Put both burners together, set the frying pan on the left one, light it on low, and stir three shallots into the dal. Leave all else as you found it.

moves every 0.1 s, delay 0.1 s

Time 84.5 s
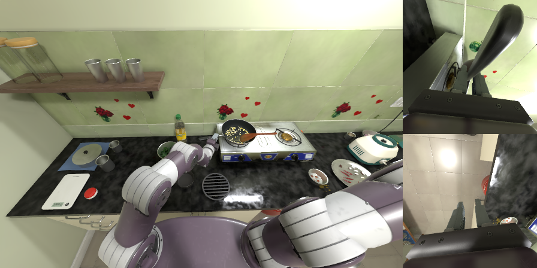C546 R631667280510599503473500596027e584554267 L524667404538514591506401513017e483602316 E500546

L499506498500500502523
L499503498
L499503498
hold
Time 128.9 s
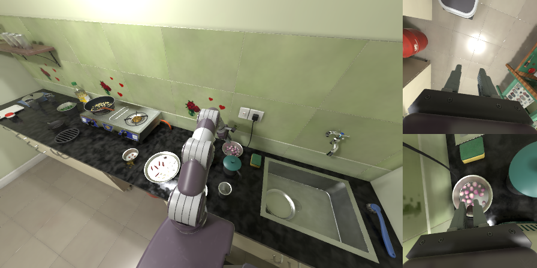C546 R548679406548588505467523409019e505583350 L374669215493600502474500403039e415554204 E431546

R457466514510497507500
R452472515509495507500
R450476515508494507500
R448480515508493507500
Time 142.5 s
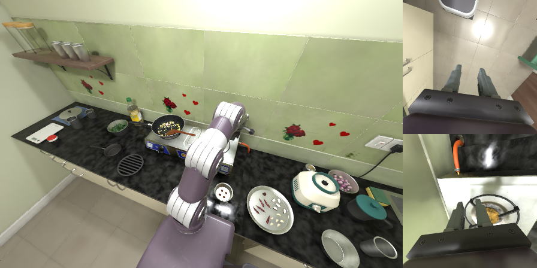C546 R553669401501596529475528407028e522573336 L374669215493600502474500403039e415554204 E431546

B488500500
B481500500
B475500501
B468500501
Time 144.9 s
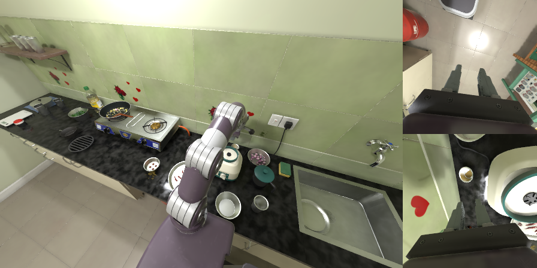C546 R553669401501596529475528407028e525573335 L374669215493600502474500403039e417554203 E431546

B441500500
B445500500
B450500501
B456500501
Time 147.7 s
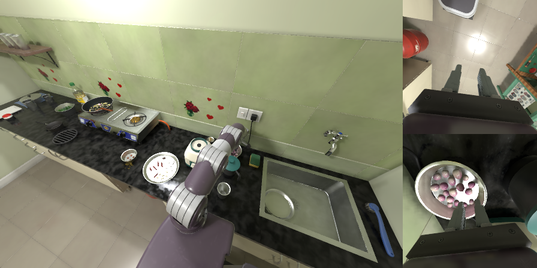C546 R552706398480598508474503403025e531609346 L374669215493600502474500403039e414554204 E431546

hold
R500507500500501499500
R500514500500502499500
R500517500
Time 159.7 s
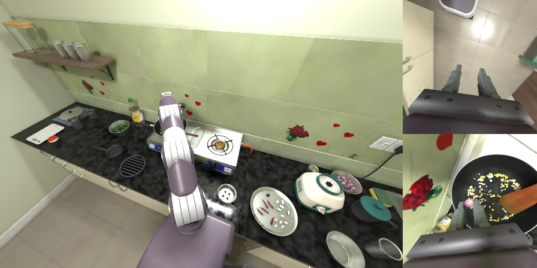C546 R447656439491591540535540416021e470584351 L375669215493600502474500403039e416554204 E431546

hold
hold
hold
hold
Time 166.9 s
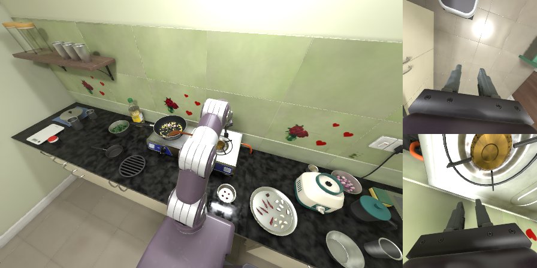C546 R545665416514587548402520494028e515573339 L374669215493600502474500403039e415554204 E431546

R527506493503514503500
R514503496502507502500
hold
hold
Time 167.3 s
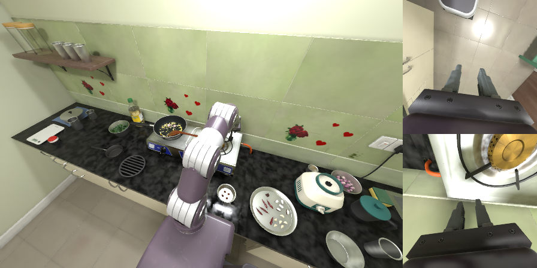C546 R555668414518586548402514511028e518575338 L374669215493600502474500403039e415554204 E431546

hold
hold
hold
R499499499
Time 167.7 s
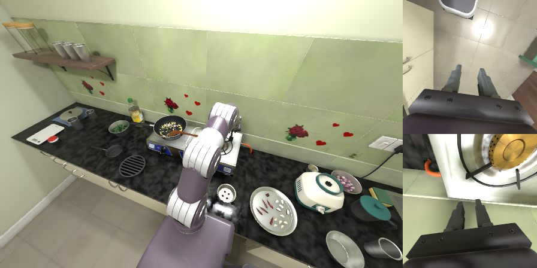C546 R555668414518586548402515511028e518575338 L374669215493600502474500403039e415554204 E431546

hold
hold
hold
B499500500
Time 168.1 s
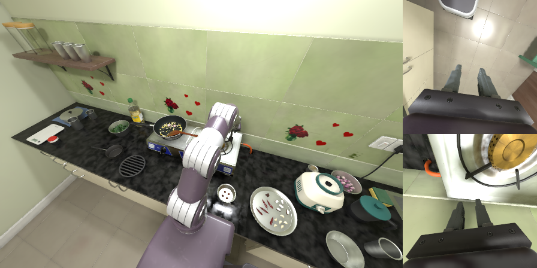C546 R554668414518586548402515511028e518575338 L374669215493600502474500403039e415554204 E431546

B495500500
B488500500
B481500500
R503499498 B475500500
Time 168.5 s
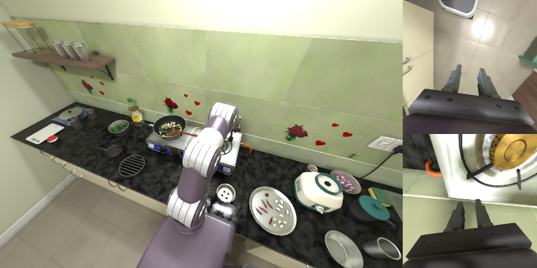C546 R555668414519586548402515511028e520575337 L375670215494600502474500403039e417554203 E431546

B470500500
B464500500
B458500500
B452500500
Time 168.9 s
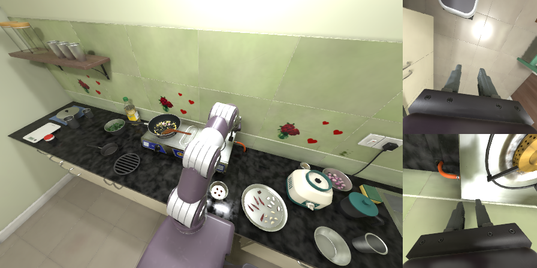C546 R555668414518586548402515511028e521575337 L374669215493600502474500403039e418554203 E431546

B447500500
B443500500
B439500500
B435500500
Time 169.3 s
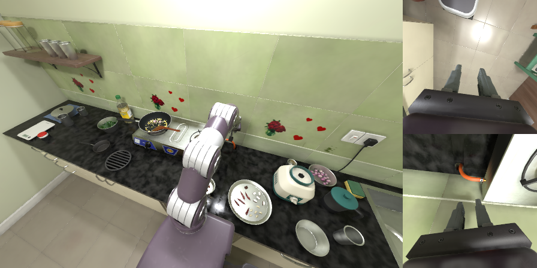C546 R555668414518586548402515511028e521575337 L374669215493600502474500403039e418554203 E431546

B432500500
B429499500
B427499500
B425500500
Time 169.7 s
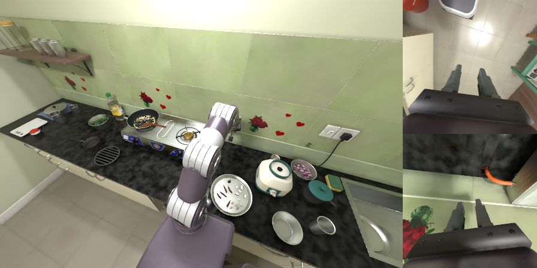C546 R554668414518586548402515511028e522575337 L374669215493600502474500403039e419554203 E431546

B424500500
B423500500
B423500500
B424500500
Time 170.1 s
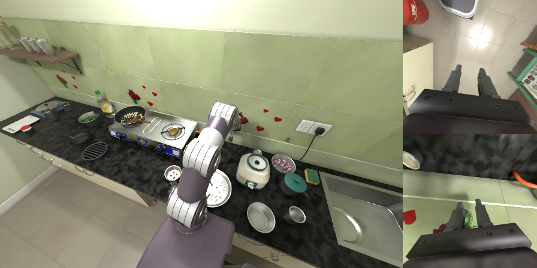C546 R554668414518586548402515511028e522575337 L374669215493600502474500403039e418554203 E431546

B425500500
B426500499
B428500499
B431500500
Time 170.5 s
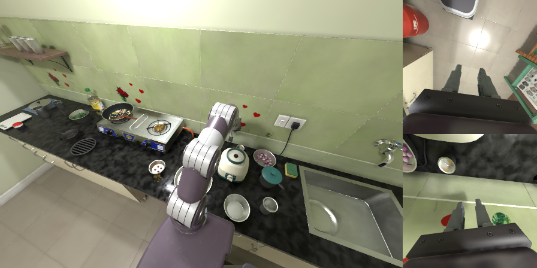C546 R554668414518586548402515511028e521575337 L374669215493600502474500403039e418554203 E431546

B434500500
B438500500
B442500500
B446500500
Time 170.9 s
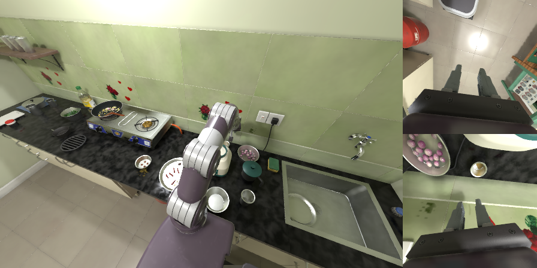C546 R554668414518586548402515511028e520575338 L374669215493600502474500403039e417554204 E431546

B451500500
B456499500
B462499500
B467500500
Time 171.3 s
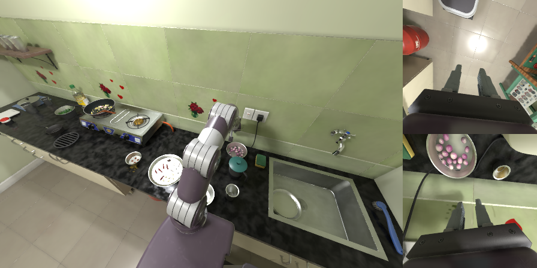C546 R554668415518586548402515511028e519575338 L374669215493600502474500403039e416554204 E431546

B473500500
B480500500
B486500500
B492500500
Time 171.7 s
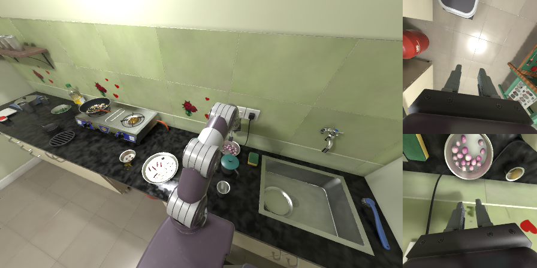C546 R554668415518586548402514511028e517575339 L374669215493600502474500403039e414554204 E431546

hold
hold
hold
hold
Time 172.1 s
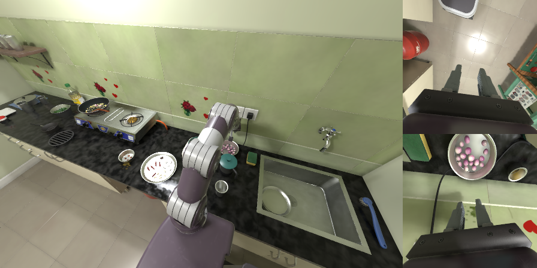C546 R554668414518586548402515511028e518575338 L374669215493600502474500403039e415554204 E431546

hold
hold
R500509501499500501500
R500521504497500503497
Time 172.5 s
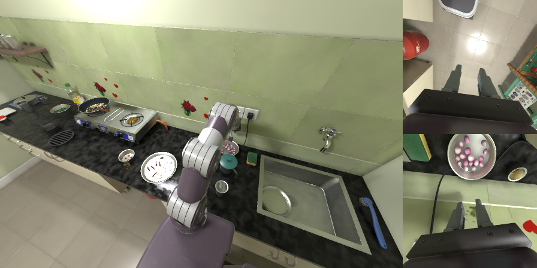C546 R554668415518586548402515511028e518576339 L374669215493600502474500403039e415554204 E431546

R500534507495499504500
R500540508494499505500
R500544509494499506500
R500545508494499506500
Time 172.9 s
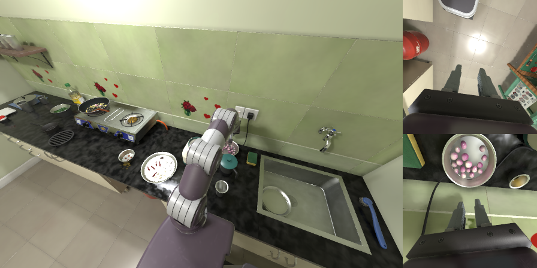C546 R554683418512590541401509509025e522590346 L374669215493600502474500404039e415554204 E431546

R500544508494499505500
R500541508494500505497
R500532506496500504497
R500522504497500503500
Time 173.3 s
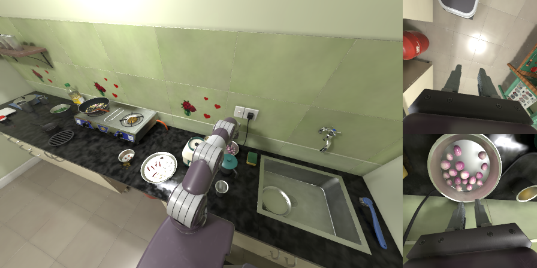C546 R554701421504595532400501508022e524611351 L374669215493600502474500404039e415554204 E431546

R500510501
hold
R500499499
hold
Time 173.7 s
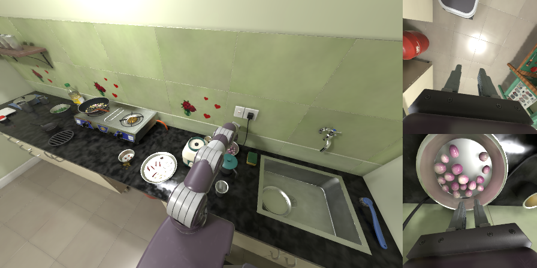C546 R554706422502595531400500508022e524615351 L374669215493600502474500403039e414554204 E431546

hold
hold
hold
R500506501501500500500
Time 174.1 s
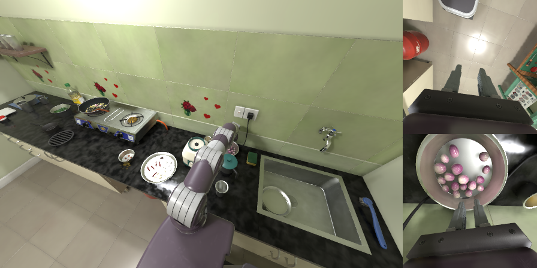C546 R554706422502595531400500508022e524616351 L374669215493600502474500403039e415554204 E431546

R500513502
R499517502501500500500
R500514502502500499500
R500512500
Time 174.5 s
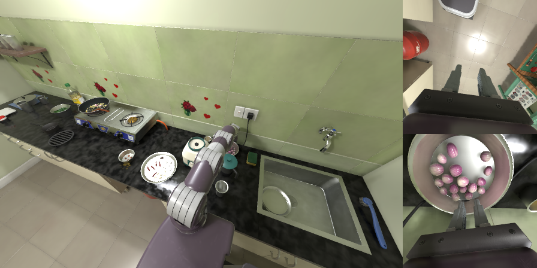C546 R554711423502595532400500508022e524623351 L374669215493600502474500403039e415554204 E431546

R499510499
R499509499
R500510499
R500506500
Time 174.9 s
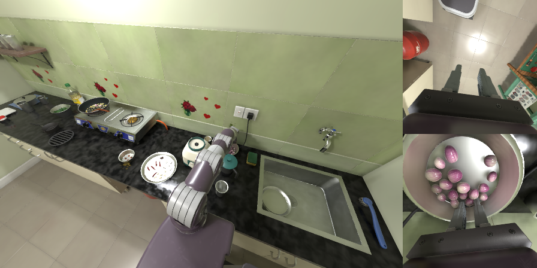C546 R554716423503594533400500508022e524628351 L374669215493600502474500403039e415554204 E431546

hold
hold
R499501499500500500497
hold
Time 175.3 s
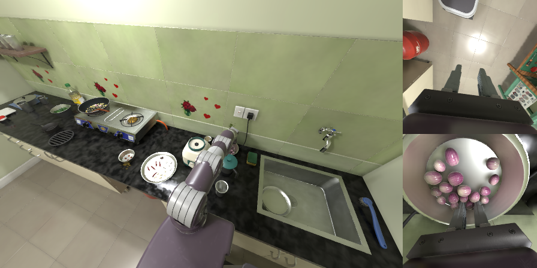C546 R555717424503594533400500508021e524629351 L374669215493600502474500403039e415554205 E431546

R499501499500500500497
hold
R500501499500500500497
hold
